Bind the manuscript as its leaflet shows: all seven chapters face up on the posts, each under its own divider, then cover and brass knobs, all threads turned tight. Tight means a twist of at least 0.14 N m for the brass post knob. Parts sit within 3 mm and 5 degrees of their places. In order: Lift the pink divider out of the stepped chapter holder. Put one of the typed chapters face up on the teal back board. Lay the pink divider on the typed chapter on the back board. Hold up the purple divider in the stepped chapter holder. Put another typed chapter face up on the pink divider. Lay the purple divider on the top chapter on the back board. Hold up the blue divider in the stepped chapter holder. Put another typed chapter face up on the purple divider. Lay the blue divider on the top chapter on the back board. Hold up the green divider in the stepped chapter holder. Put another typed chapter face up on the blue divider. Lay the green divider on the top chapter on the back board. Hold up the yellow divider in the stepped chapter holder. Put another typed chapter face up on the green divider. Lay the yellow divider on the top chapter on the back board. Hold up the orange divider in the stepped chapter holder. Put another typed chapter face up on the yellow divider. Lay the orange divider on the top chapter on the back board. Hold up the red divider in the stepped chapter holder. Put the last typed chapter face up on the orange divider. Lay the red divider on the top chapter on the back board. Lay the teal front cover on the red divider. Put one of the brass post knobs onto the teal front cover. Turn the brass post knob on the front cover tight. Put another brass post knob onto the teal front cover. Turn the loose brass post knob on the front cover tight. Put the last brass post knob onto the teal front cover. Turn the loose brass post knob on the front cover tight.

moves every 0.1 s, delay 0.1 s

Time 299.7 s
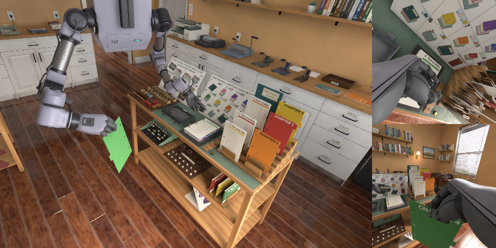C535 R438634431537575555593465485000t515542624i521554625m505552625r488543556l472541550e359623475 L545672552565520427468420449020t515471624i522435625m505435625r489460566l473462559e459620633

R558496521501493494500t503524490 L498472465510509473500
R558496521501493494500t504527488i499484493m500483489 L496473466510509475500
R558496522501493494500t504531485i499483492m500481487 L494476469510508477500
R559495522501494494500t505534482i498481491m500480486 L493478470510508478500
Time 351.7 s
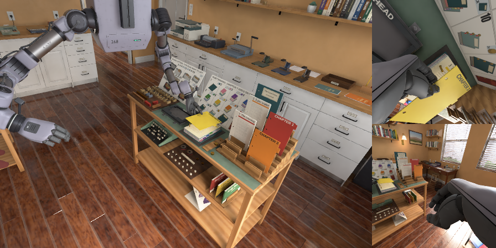C535 R391636412532583545593480469014t515532624i522562625m505561626r489540566l473538559e324596470 L544692564566520428514402485000t515457624i521446625m505448625r488457555l472460551e468615643

R464504488499504504500 L501504501
R473504491499503504500
R485502495 L500500499
hold
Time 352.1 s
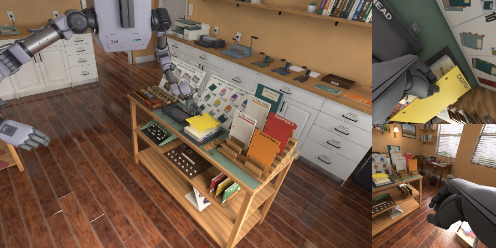C535 R376638407531585542592485464014t515532624i522562625m505561626r489540566l473538559e318589470 L544694564566521428514402485000t515457624i521446625m505448625r488457555l472460551e467616641

R500500500500500500500
hold
hold
L500501500502500500500
L500502500503500499500
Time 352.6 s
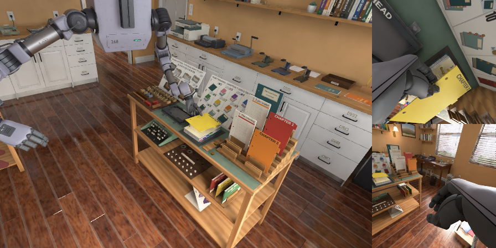C535 R376638407531585542592485464014t515532624i522562625m505561626r489540566l473538559e318588470 L544694564566521428514402485000t515457624i521446625m505448625r488457555l472460551e467616641

L500503500505500499500
L499505500506500499500
L500505500507500499500
L500505500508500500500
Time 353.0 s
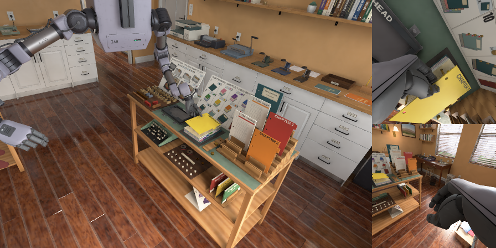C535 R376638407531585542592485464014t515532624i522562625m505561626r489540566l473538559e318588470 L543696564567525430513403477000t515457624i521446625m505448625r488457555l472460551e466618640

L501504500508500503500
L501504499509499507500t507466481i498519491
L501504499510500509500
R500500500 L501503498510500509500
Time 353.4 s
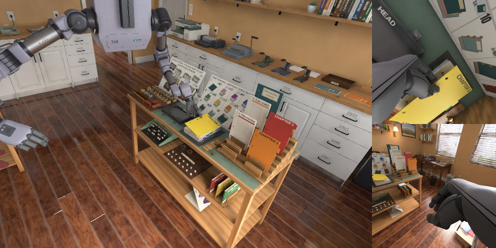C535 R376638407531585542592485464014t515532624i522562625m505561626r489540566l473538559e318588470 L544698564565537434518408466000t515457624i521446625m505448625r488457555l472460551e466620637

L501503499509500509500
L500504499509500509500
L500504500507500508500
L500503500506500506500
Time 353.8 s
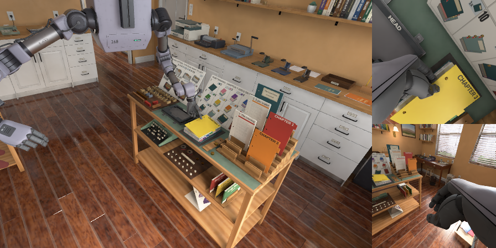C535 R376638407531585542592485464014t515532624i522562625m505561626r489540566l473538559e318588470 L544700564559553439528416454000t516456624i521446625m505448625r488457555l472460551e471622634

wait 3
Lt505473486i499517492m500516491
Lt502489496i499507498m500506497
Lt500501500i500499500m500500499
Lm500499500
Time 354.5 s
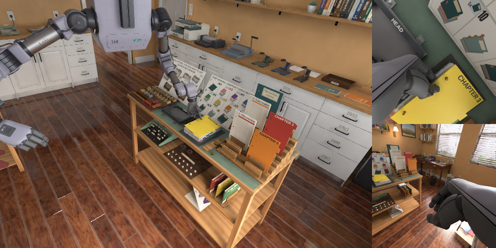C535 R376638407531585542592485464014t515532624i522562625m505561626r489540566l473538559e318588470 L544701564557557441531419451000t516457624i521445626m505447626r488457555l472460551e472623633

Li500500499
Lt500500499i500500499m500500499
Lt500502499i500498499m500498499
Lt500507500i501495500m500494499r500501503l500501502
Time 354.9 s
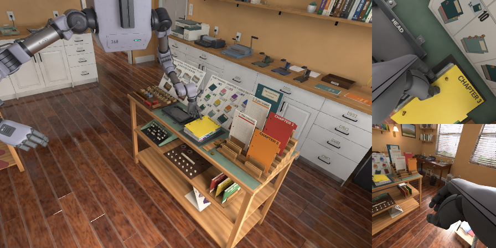C535 R376638407531585542592485464014t515532624i522562625m505561626r489540566l473538559e318588470 L543701564557558442531419451001t515459624i521442625m505445626r488457555l472460551e473623633

Lt500508500i501495500m500494499r500501505l500501504
Lt500505501i500498501m500494500r500501505l500501504
Li500501500r500501505l500501505
Li500503500r500501505l500501504
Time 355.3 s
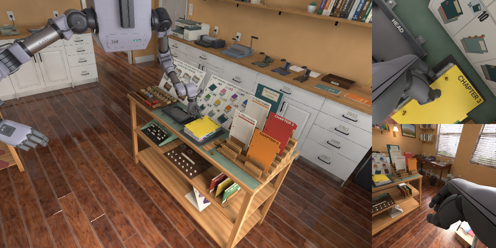C535 R376638407531585542592485464014t515532624i522562625m505561626r489540566l473538559e318588470 L543701564557558442531419451012t515466624i522438626m505441624r488458560l473461555e473623633

Lm500496502r500501504l500501503
L500499500i500501500r500501503l500501502
L500498500
L497498504m500497502
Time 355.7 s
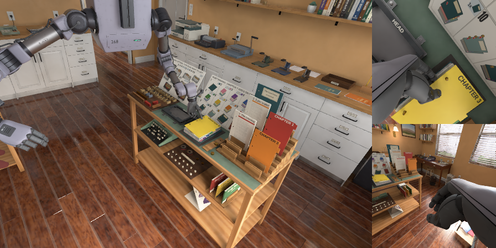C535 R376638407531585542592485464014t515532624i522562625m505561626r489540566l473538559e318588470 L543700564557558442532419451011t515466625i522440626m505440624r489460565l473462559e473623633

L493499508
L489498512m500501500
L488495512m500503499
L492484508
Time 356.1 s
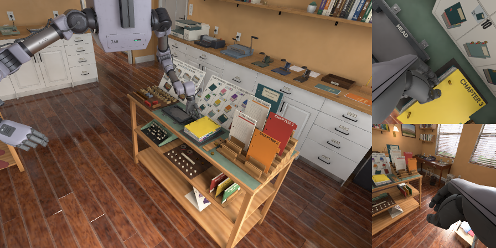C535 R376638407531585542592485464014t515532624i522562625m505561626r489540566l473538559e318588470 L540699567557558442532419451012t515466625i522440626m505438626r489460566l473463559e471621636

L500471502500500499500t500501500i500499500m500500499
L512459495501501495500
L523452489502502490500
L529451485503502487500
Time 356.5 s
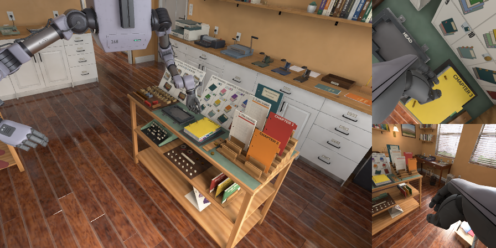C535 R376638407531585542592485464014t515532624i522562625m505561626r489540566l473538559e318588470 L541688568559556442529418450013t515467625i522439625m505439625r489460566l473463559e474615642

L533451483503502485500
L533451482503503484500
L534450482503503484500
L533452483503502484500
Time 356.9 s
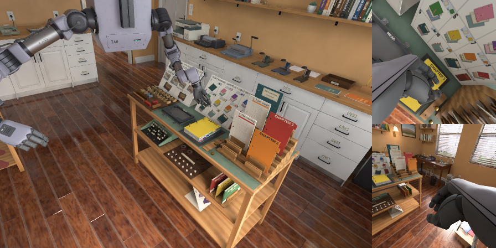C535 R376638407531585542592485464014t515532624i522562625m505561626r489540566l473538559e318588470 L555665560567545441508417445013t515467625i522439626m505439625r489460566l473463559e485613643

L533452483503502484500
L533451483503503484500
L533452484503503484500
L532454485502502485500
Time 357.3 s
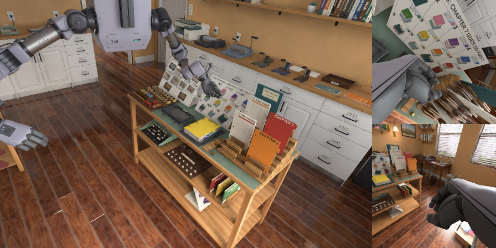C535 R376638407531585542592485464014t515532624i522562625m505561626r489540566l473538559e318588470 L570644553573531440487420442013t515467625i522439626m505439625r489460566l473463559e498612639

L528460486502502487500
L522469489502501490500
L514480493501501493500
L506491497
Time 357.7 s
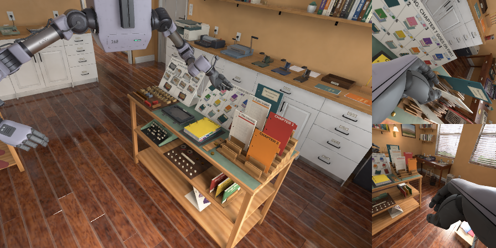C535 R376638407531585542592485464014t515532624i522562625m505561626r489540566l473538559e318588470 L580628547576520439472425441013t515467625i522439626m505439625r489460566l473463559e510609635

L502497500
hold
hold
hold
hold
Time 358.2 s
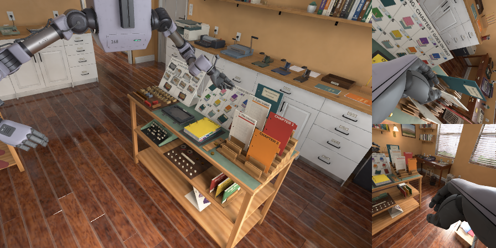C535 R376638407531585542592485464014t515532624i522562625m505561626r489540566l473538559e318588470 L581626547576519438470425441013t515467625i522439626m505439625r489460566l473463559e512608635

B502501504
B505502512
B508504523
B511506533
B515508542
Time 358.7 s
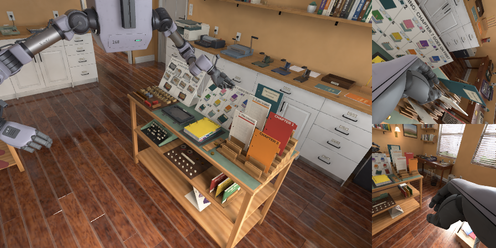C535 R382638404529585543593485467014t515532624i522562625m505561626r489540566l473538559e323588466 L583627551578519441472425440013t515467625i522439626m505439625r489460566l473463559e511608637

B518509551
B520510558
B522512564
B525513572
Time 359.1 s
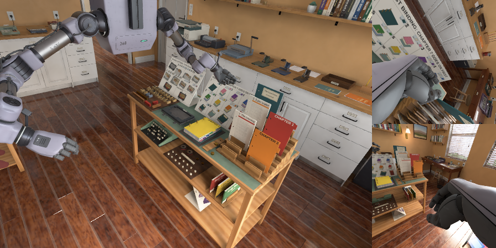C535 R412638397523585547597485480014t515532624i522562625m505561626r489540566l473538559e344588449 L590627571586519452481425437013t515467625i522439626m505439625r489460566l473463559e506608645

B527514575
B528515581
B529516584
B529516584
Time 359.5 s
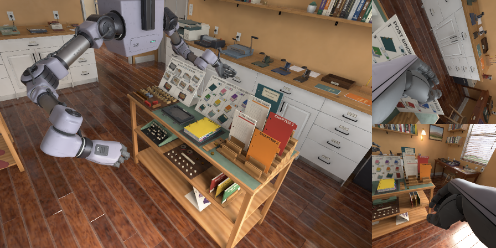C535 R459638394512585551599485502014t515532624i522562625m505561626r489540566l473538559e381588430 L594627602594519472496425434013t515467625i522439626m505439625r489460566l473463559e497608657

B528516582
B529516584
B528516581
B527515576
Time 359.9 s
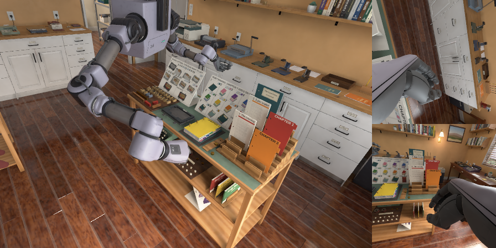C535 R511638403499585552595485526014t515532624i522562625m505561626r489540566l473538559e427588419 L592627638598519496512425435013t515467625i522439626m505439625r489460566l473463559e484608668

B525514573
B523512568
B521511560
B519510553
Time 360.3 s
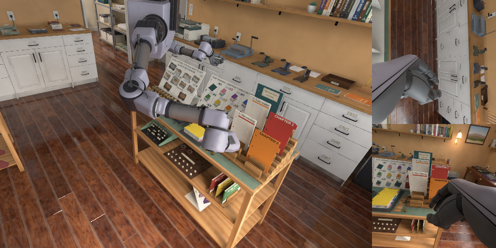C535 R553638421488585551588485546014t515532624i522562625m505561626r489540566l473538559e468588419 L582626668597519517525425439013t515467625i522439626m505439625r489460566l473463559e470607674

B516508545
B512506534
B509504526
B505502516
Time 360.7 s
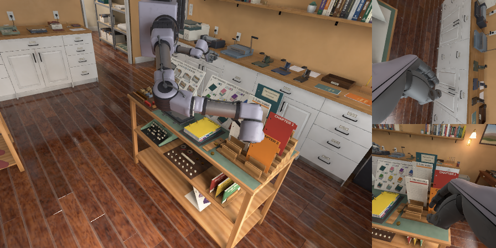C535 R577638437481585549581485557014t515532624i522562625m505561626r489540566l473538559e493588423 L573627685594519530533425443013t515467625i522439626m505439625r489460566l473463559e461608676

hold
hold
hold
hold
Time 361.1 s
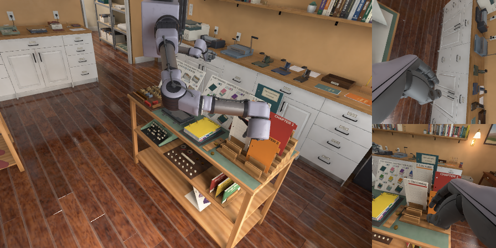C535 R582638440480585548579485559014t515532624i522562625m505561626r489540566l473538559e498588424 L570627689593519533535425444013t515467625i522439626m505439625r489460566l473463559e459608676

hold
R501500500
R508500501
R517499502501501499500
R532499504503502497500
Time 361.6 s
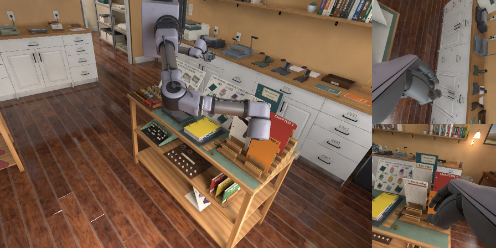C535 R583638440480585548579485559014t515532624i522562625m505561626r489540566l473538559e499589425 L570627689593519533535425444013t515467625i522439626m505439625r489460566l473463559e459608676

R546500507504503496500
R554504516504504495500
R555510525504504495500
R548515531504504495500
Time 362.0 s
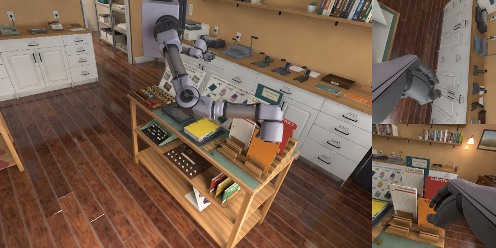C535 R600638444487583554581478555014t515532624i522562625m505561626r489540566l473538559e516599436 L571627689593519533535425444013t515467625i522439626m505439625r489460566l473463559e459608676

R539517532504504495500
R527514524503503496500
R517510516502502497500
R509504507
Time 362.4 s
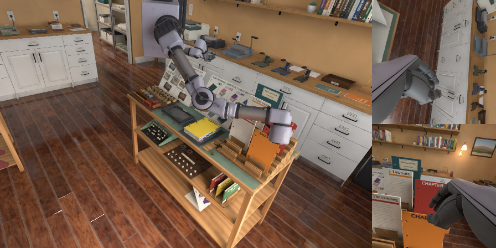C535 R617644456495580559581469549014t515532624i522562625m505561626r489540566l473538559e530603449 L570626689593519533535425444013t515467625i522439626m505439625r489460566l473463559e459608676

R503502502
hold
hold
hold
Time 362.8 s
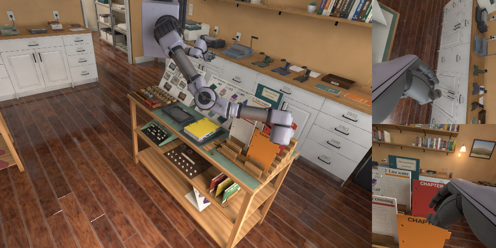C535 R620646458496580560581468548014t515532624i522562625m505561626r489540566l473538559e532603451 L571627689593519533535425444013t515467625i522439626m505439625r489460566l473463559e459608676

hold
R499500499
hold
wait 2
R497506503
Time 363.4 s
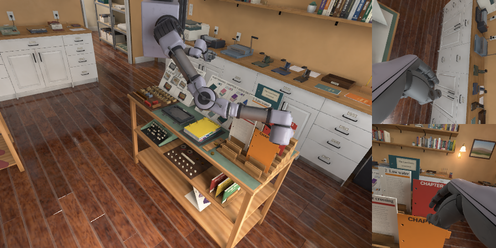C535 R620646457496580560581468548014t515532624i522562625m505561626r489540566l473538559e532604450 L570627689593519533535425444013t515467625i522439626m505439625r489460566l473463559e459608676

R495512506500501500500
R492518509
R492520509
R493519509
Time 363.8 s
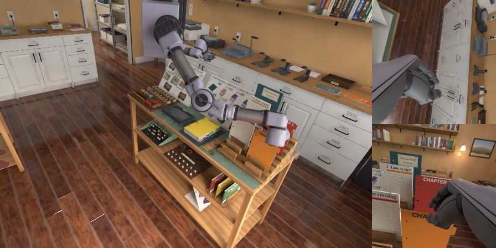C535 R617651460497580560582468548014t515532624i522562625m505561626r489540566l473538559e529606451 L570627689593519533535425444013t515467625i522439626m505439625r489460566l473463559e459608676

R494515507i500498500m500498500
R496509504t500504501i500495500m500494500
Ri500495500
R499502501500500500500t500505500i499494500m500494500
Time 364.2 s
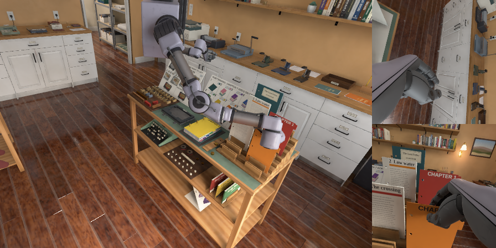C535 R616656462497580560582467548011t515533624i522560626m505559626r489540566l473538559e527609452 L571627689593519533535425444013t515467625i522439626m505439625r489460566l473463559e459608676

Rt500506500i499494500m500499500l500500501
Rt500506499i500499499m500500499
Rt500505500m500500499
Rt501509496i499491497m500492497r500500499l500500499
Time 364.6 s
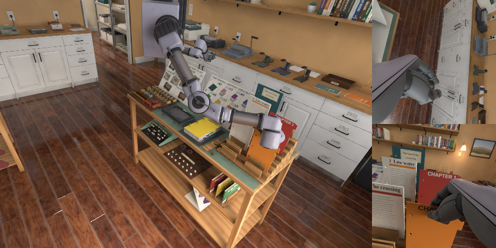C535 R616656462498580559582467547001t515540625i521556626m505556626r489540566l473537559e526610452 L571627689593519533535425444013t515467625i522439626m505439625r489460566l473463559e459608676

Rt502521490i499484495m500486494r500500497l500500498
Rt505532481i498478491m500480489l500500497
R499500500t505533481i498479490r500500497
R500494500499499502500r500500497l500500498
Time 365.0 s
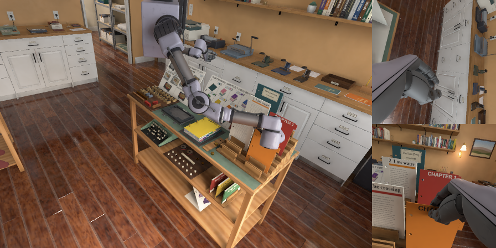C535 R616656462498581559582467548000t515542623i521553626m505553625r489540563l473537557e526610452 L571627689593519533535425444013t515467625i522439626m505439625r489460566l473463559e459608676

R500484501498498503500l500500498
R502470501495496506500t504526487i499483493m500485492r500500497l500500498
R501463499492493509500t504524488i499484493m500486492l500501498
R496466494492493509500t505528486i499482492m500484491r500501497l500501498
